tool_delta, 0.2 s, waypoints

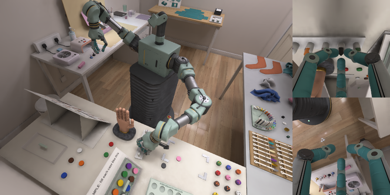R -292 522 908, 1 100 0, -99 1 -15, 28, tips 0 -22 147, 19 11 147, -19 11 146. L 24 792 354, -36 93 10, 21 19 -96, 13, tips 0 15 146, 12 -7 146, -13 -7 147. Base. Camera 844, 4 73 68, 100 -6 0

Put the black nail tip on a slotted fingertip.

R500500500500500500501i500500500m500500500 L502502506500500500501t500500500i500500500m499499500 B500500500
